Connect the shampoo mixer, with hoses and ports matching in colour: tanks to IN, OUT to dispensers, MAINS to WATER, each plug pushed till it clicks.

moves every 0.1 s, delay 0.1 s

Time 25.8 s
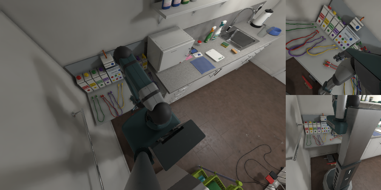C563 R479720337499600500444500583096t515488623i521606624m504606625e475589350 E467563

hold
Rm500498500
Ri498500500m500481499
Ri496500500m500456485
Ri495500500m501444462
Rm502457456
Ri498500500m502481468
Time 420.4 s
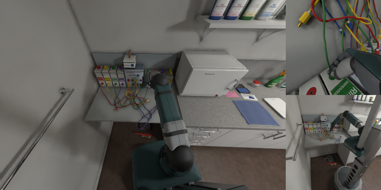C549 R512689445549565559419559501000t516538624i516556625m507545563e524587347 E490549

R503497517t502524490i504478490
R503499516
R502499515t501526488i502475488
R501499516t501527488
Ri503474487
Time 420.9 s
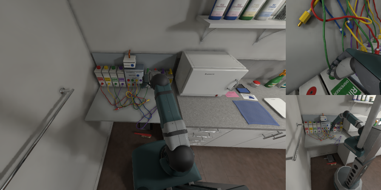C549 R512689445549565559419559501000t517539624i518556625m507545563e524587347 E490549

R502498514
R500500506t500519492i501481491m500499503
R498501496502499500500t499502498i499497498m500499506
R498502495t498491500i497508500m500500508
R499502494t497489501i495510501m499501507
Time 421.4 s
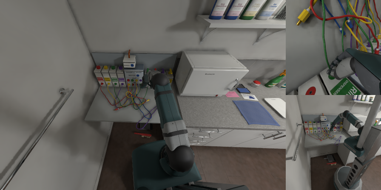C549 R511690444548564560419559502000t518538624i520556625m507544565e523586345 E490549

R499499495t498489501i497510501m499500506
R500499497t499495501i499504501m500499504
R500500498500500500500t500499500
hold
hold
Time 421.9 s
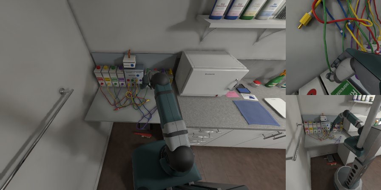C549 R511690442548564560419559502012t515527625i515566626m506544574e523584344 E490549

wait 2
Rt500499500
R500499499
R497497498
R495493498500499500500
R493490496
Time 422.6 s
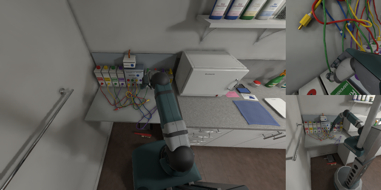C549 R511690442548564561419559502012t515527624i515566626m507544574e523584344 E490549

R492489495500498500500
R495492496
R498497499
hold
hold
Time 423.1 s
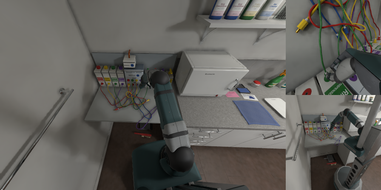C549 R508686440546564562419559500012t515527624i515566626m507544574e522580342 E490549

hold
R501494495500502501500
R501489489501504503500
R502488479503511507500
R503491471504517512500
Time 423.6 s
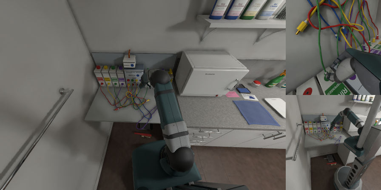C549 R508684438547564561418557502012t515527624i515566626m507544574e522577340 E490549

R503494468505520515500
R503496469505521516500
R504499469505521517500
R504500469505521518500
R504502469504520518500
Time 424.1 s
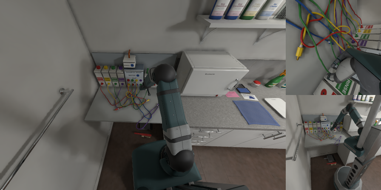C549 R510681420547573549413530539012t515527624i515566626m507544574e524563331 E490549

R505503469504519518500
R505505468504518519500
R505507469504516518500
R504509476503511512500
R503509485501506506500
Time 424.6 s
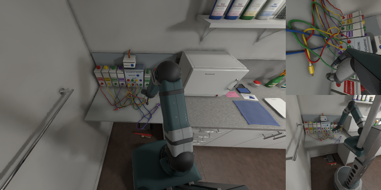C549 R512683405537583542424501565012t515527624i515566626m507544574e526559328 E490549

R502506494500502502500
hold
hold
hold
R500500500
hold
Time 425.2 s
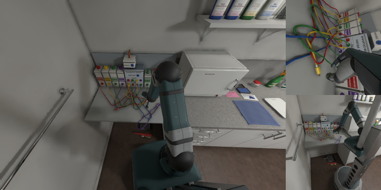C549 R512686401534585541427497568012t515527624i515566626m507544574e526559328 E490549

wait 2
R500501500
R500503501499501501500
R500504501498503502500
R500506501497503503500
R500508501497504503500
R500512501498503502500
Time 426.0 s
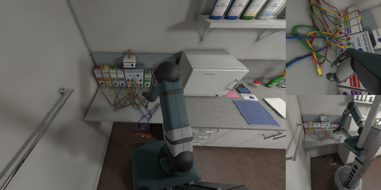C549 R512688402533587537430497571012t515527624i515566626m507544574e526560329 E490549

R500515501499502501500
R500518501
R500519500
R500516500500500500500
R500512500
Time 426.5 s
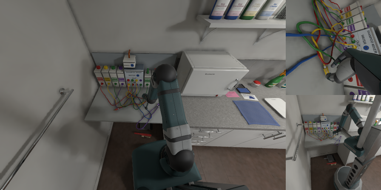C549 R513697402532588534431497573012t515527624i515566626m507544574e525568335 E490549

R501506498
R502503495
R504500493500501500500
R505501493
R503504496
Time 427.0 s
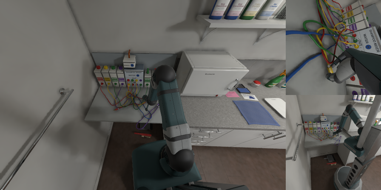C549 R514699400532588534432497573012t515527624i515566626m507544574e525568335 E490549

R501509498i500500499
hold
R500505499t501505500i500498499
R500504500t502504500i500501500
hold
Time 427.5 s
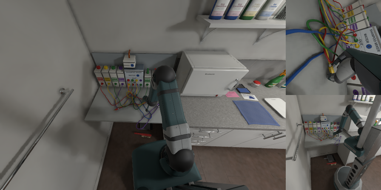C549 R514700400533588534432497573010t512529624i515566625m507544574e525569337 E490549

Rt503504500
hold
Rt503504500
Rt503504500
Rt503505500
hold
Rt504506498i501495499
Rt505517494i503483495m500500497
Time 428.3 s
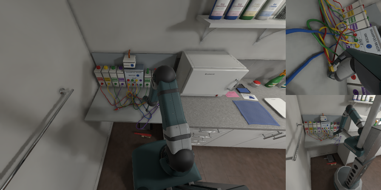C549 R514700400533588534432497573006t512534624i515567625m507544574e525569336 E490549

Rt506526489i505473490
Rt505527488i505472489m500500497
Rm500500497
Rm500500497
Rt506526488i505474489m500500497
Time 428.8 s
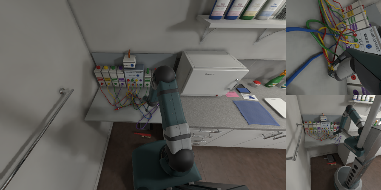C549 R514701400532588535432496573000t512538623i515563624m507544569e525570336 E490549

Ri505473489m500500497
hold
Rt506527488m500500497
hold
Ri505473488m500500497
hold
R500503500
R501501500m500501499
R505496501499501500500
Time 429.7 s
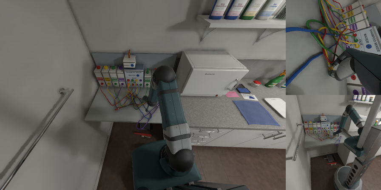C549 R514700400532588535432496573000t512538623i515562625m507544564e525570336 E490549

R510491503499502500500
R518485506500502498500t506525489i505475490
R526482509500502497500t504518494i503482494m500501499
R531483512499502495500t504512496i502488496
R534485513498502495500
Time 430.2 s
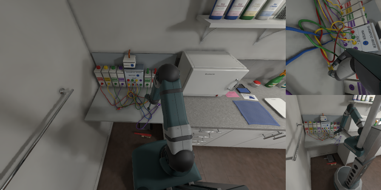C549 R521695402535587533434498575001t513538623i515563625m507545563e529565334 E490549

R535487513498502494500
R535488513498501494500i502487496
R535490513498501494500
R536491513498501494500
R536493513498501495500t500512496
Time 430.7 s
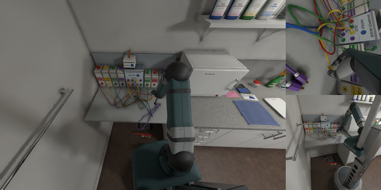C549 R538689408545585529436507577001t516538624i515564625m507546562e537562332 E490549

R536493514498501495500
R536494514498501495500
R536494513498502495500
R536495513498502496500
R535496514498503497500t499515494i503483494m500499501
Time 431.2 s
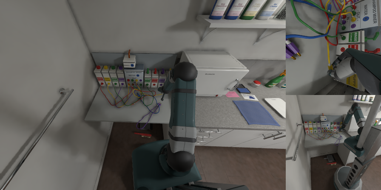C549 R557685415553581525439516578002t516538624i515564625m507546562e545563332 E490549

R529498512499503498500t499518493i503480493
R521499508500503499500t499520491i504477491
R511500504t499519492i504478492
Rt500520492i504477492
R501500500t500522490i505474489
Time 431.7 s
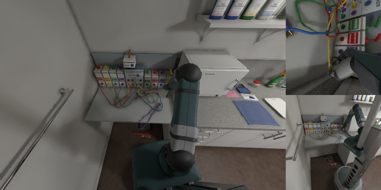C549 R569684421556580521443519580001t515539623i515564625m507545563e550566334 E490549

Rt500525489i505471488
Rt501526488i506470487
hold
hold
hold
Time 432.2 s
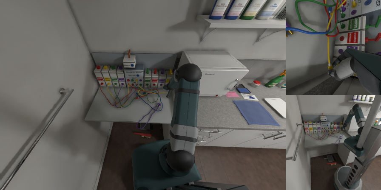C549 R569684420556580521443519580000t515539623i515563625m507545563e550565334 E490549

R500499500
R500498501
R503495505499499499500
R505494511498497497500
R506495515494491493500
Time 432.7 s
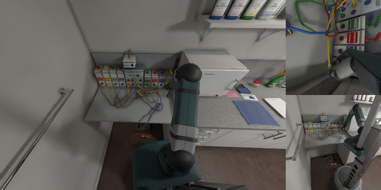C549 R570683421556580521443519580000t515539623i515563625m507545563e550565334 E490549

R505497516489484489500
R503498515487479487500t500526487i506470486
R501500513487477487500
R501502512487476487500
R501503511487476488500
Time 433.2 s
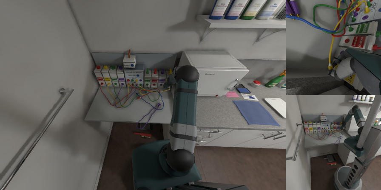C549 R572681429564573525429543557000t515539623i515564625m507545563e550570337 E490549

R501504511487475489500
R500505510487475490500
R500506511487475491500
R500507511488474492500
R500510513488474493500t500525488
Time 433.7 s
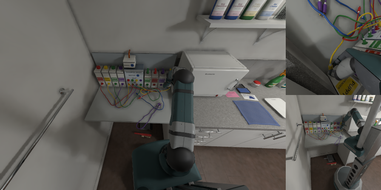C549 R573683435564568537424564512000t515539623i515564625m507545563e550579343 E490549

R500512514489475494500
R499514513492483496500
R499513511496491498500
R499508507499496499500
hold
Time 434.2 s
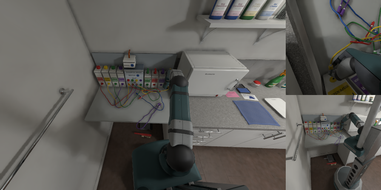C549 R572689441555570546432569476000t513539623i515564625m507545563e550593348 E490549

hold
hold
hold
hold
hold
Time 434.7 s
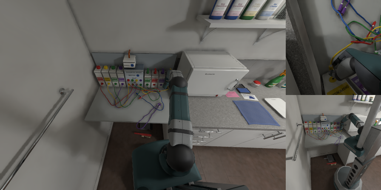C549 R572690442555569547433570476000t511540623i515563625m507545563e550594349 E490549

hold
hold
Rt505524489
hold
hold
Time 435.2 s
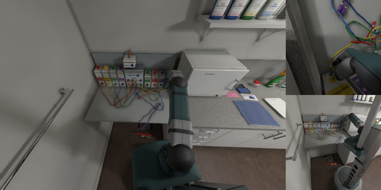C549 R572690442555569547433570476000t511540623i515563625m507545563e550594349 E490549

hold
hold
R500500499502500499500
R500499499503500499500
R500498499504499499500
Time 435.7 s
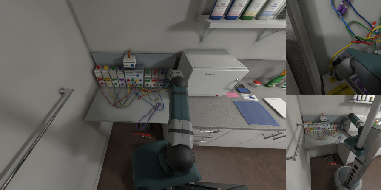C549 R572690442555569548433570476000t512539623i515563625m507545563e550593348 E490549

R500499499504499499500
R500500499505499499500
R500499501504500499500
R500499501503500499500
R500500502
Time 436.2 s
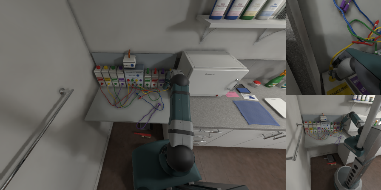C549 R572689442555564553434572482000t512539623i515563625m507545563e550589347 E490549

hold
hold
hold
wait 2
Rt506524489
hold
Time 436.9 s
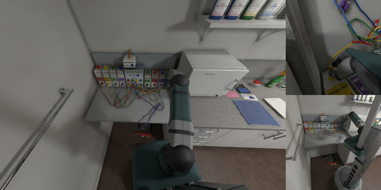C549 R572689442555563554434573483000t512539623i515563625m507545563e550589347 E490549

hold
hold
hold
hold
hold
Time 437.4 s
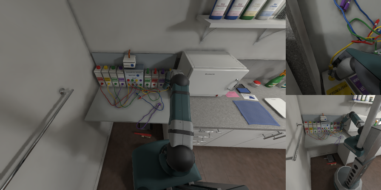C549 R572689442555563554434573483000t514539623i515563625m507545563e550589347 E490549

hold
hold
R500500501500499499500
hold
R500499500
R500499500499499499500
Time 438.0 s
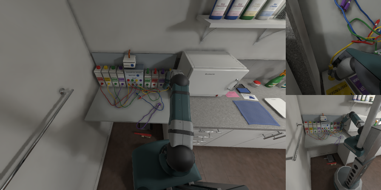C549 R572689443555563554434573482000t514539623i515563625m507545563e550589347 E490549

R500499500499498499500
R500500501
R500499501499499499500
R500499501
R500499501499499499500t502525489
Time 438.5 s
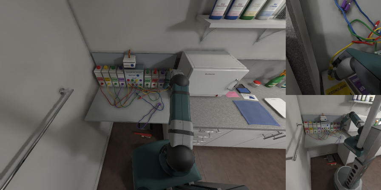C549 R572688443554564555435573480000t514539623i515563625m507545563e550589347 E490549

R500500501
R500500501
R500501502
R500501504
R500502505
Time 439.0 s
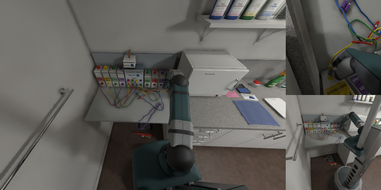C549 R572689443554564554435573479000t513539623i515563625m507545563e550590347 E490549

R500501504
R500501502500499499500
R501500502
R502501504
R503502504
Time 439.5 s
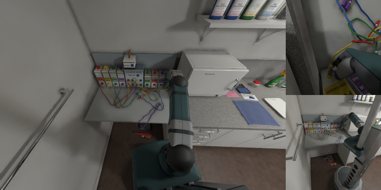C549 R572689445554564555435573478000t514539623i515563625m507545563e550592348 E490549

R502502504500500500500
hold
hold
hold
hold
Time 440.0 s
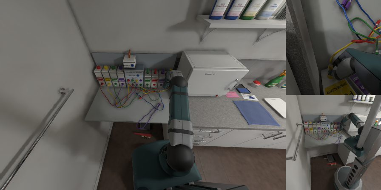C549 R572689446554564555435573478000t514539623i515563625m507545563e550593349 E490549

R503500505t502529486i507465482
R504500507t502531485i507464481
R505500509i507463480
R504500509500501500500i507463480
R503499509
R504499511
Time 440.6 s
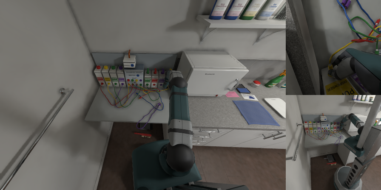C549 R573689447554564554435573478000t514540623i516564625m507545563e551595350 E490549

R505499513t505532482i506465482
R505499514
hold
R505500507t502528484i507462482
R503501502
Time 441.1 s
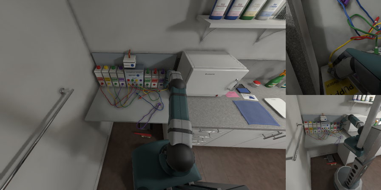C549 R573689450554565554435573478000t519544622i515566625m507545563e551599350 E490549

R501503497
R501504497
hold
hold
Rt503530483i507464482
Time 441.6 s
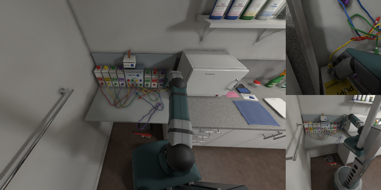C549 R572689449554564555435573479000t518542622i515565625m507545563e550597349 E490549

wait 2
R501501499500499500500t501516493i503480494
Rt500499500i500499500
R500500500t500498500i500502500
R500499499t500496500i500504500
R497491496t500497500
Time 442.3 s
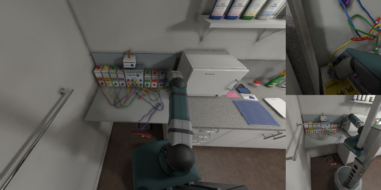C549 R572689449554564555435573479001t517540623i515567626m507545563e550596349 E490549

R493481492
R487469483500500501500
R483464472499502502500t499494501i500499500m500499503
R480466464499506503500t499492501i501496499m500499506
R478472459499508504500t498491502i500497500
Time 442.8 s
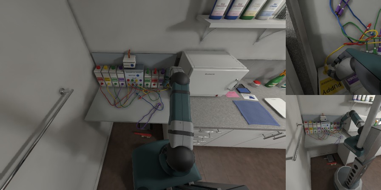C549 R568678442554564555434573479005t517537623i515570626m507544563e548582344 E490549

R476480457499510504500t499494501m499500506
R475487455499511505500i500499500m499500505
R473496454498512505500t499498500m499500505
R472503455498512505500m500500502
R471512458498512505500m500500502
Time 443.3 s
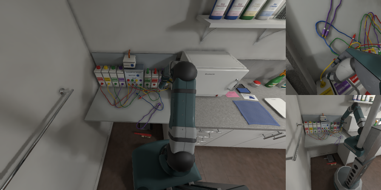C549 R554669417557570543426566492012t515528624i515567625m506543573e541558328 E490549

R471519461498511505500
R472528465498509504500
R475533471499507504500
R483530481
R492521491
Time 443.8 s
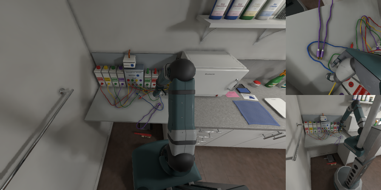C549 R542680399558574533421561503012t515527624i515567625m506543574e537556327 E490549

R497511497
hold
R499500501500501500500
hold
hold
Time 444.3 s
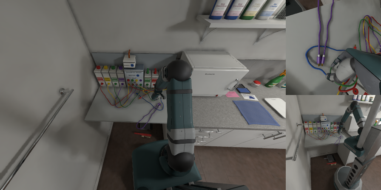C549 R540686397558575532420560504012t515527624i515567625m506543574e536559329 E490549

hold
R502503501t500503499i500497499
R505507502501501500500t501512497i501488497m500500498
R508512504501502500500t500505499i500495499m500501500
R509516506501502500500t501513496i502487496m500500498
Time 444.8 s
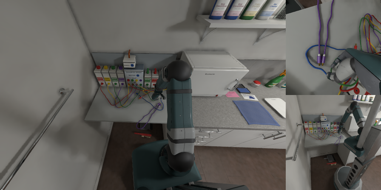C549 R541688398558575532420560505003t515533623i516560624m506543573e536560330 E490549

R510517507502502500500t499494502i499505502m500500501
R510517506502502500500t501504499i501496499m500500499
R508513504t499492503i498508503m500500502
R505508503501501500500i499505501
hold
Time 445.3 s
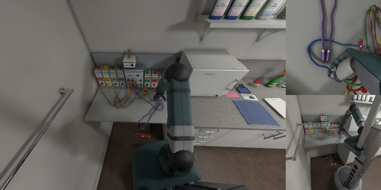C549 R546696400559574531420560509002t515534623i516560625m506543573e538565335 E490549

R501501500
hold
Rt500506500i500496500
hold
Rt500506500
Rt500505500i500496500
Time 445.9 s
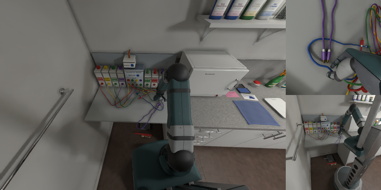C549 R546696401559574531420560510002t515535625i516560625m506543575e538566335 E490549

Rt500505500i500496501
Rt500505500
Rt500505500i501494500
Rt500507500i501492499
Ri501492498
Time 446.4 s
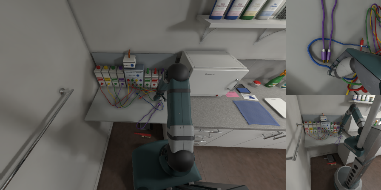C549 R546696401559574531420560510000t515539625i516557627m506543575e538566335 E490549

Rt501509497i502490497
Rt502521492i504476491m500500497
Rt504533486i507466484
Rt504537483i507464481m500500497
Rt506538483m500500497
